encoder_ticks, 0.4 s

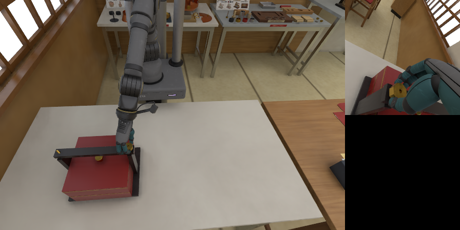R joints -14 16 -24 111 -11 19 28, 529 -79 215, 0 2 -100, 90 -43 -1, 21, tips 12 21 104, 21 54 105, 5 56 106. Torso joints 594. Base. Camera 839 23 754, -63 9 -77, 10 99 4
1884,2231,1771,3313,1924,2268,2369,21,12,21,104,21,54,105,5,56,106,594,0,0,2048

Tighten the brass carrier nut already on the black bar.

1617,2461,1517,3095,1898,2668,3032,6,15,36,100,19,44,102,5,45,102,593,0,0,2048
